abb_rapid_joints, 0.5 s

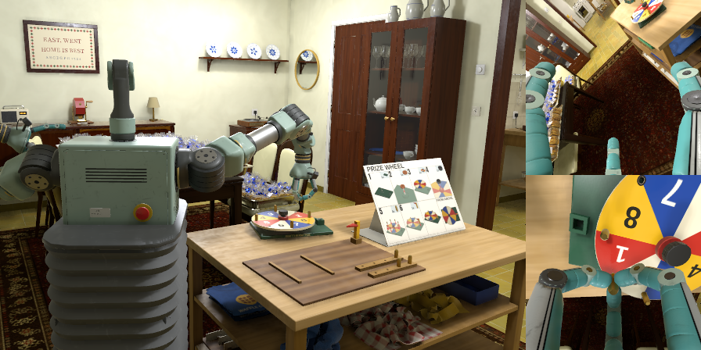R joints -56 132 16 59 -66 79 60, 509 -575 109, -1 0 -100, 11 99 0, 6, tips 0 -11 132, 10 4 132, -10 6 132. L joints 33 60 11 106 -93 102 -165, 437 310 316, 39 -85 -35, -92 -33 -21, 142, tips 0 82 147, 71 -41 147, -71 -41 147. Torso joints 317. Base. Camera -1226 -270 572, 97 -9 -20, -8 -100 2
T_ROB_R: MoveAbsJ [-56.5,132.0,16.1,59.1,-66.0,79.3,60.0], vmax, fine, tool0;
T_ROB_R: g_MoveTo 6.2;
T_ROB_R: Set_thumb [0.0,-10.8,131.7];
T_ROB_R: Set_index [10.0,4.3,132.4];
T_ROB_R: Set_middle [-9.6,6.5,131.9];
T_ROB_L: MoveAbsJ [32.6,59.6,11.4,105.9,-93.0,101.6,-165.4], vmax, fine, tool0;
T_ROB_L: g_MoveTo 142.1;
T_ROB_L: Set_thumb [0.0,82.0,146.6];
T_ROB_L: Set_index [71.1,-41.0,146.5];
T_ROB_L: Set_middle [-71.1,-41.0,146.5];
Set_torso [316.8];
Set_base [0.0,0.0,0.0];

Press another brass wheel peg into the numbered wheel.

T_ROB_R: MoveAbsJ [-66.3,135.8,20.1,52.0,-61.5,76.5,59.7], vmax, fine, tool0;
T_ROB_R: g_MoveTo 7.5;
T_ROB_R: Set_thumb [0.0,6.1,118.6];
T_ROB_R: Set_index [-14.0,-5.7,108.4];
T_ROB_R: Set_middle [10.4,-9.5,109.9];
T_ROB_L: MoveAbsJ [32.5,59.6,11.6,106.0,-93.0,101.6,-165.3], vmax, fine, tool0;
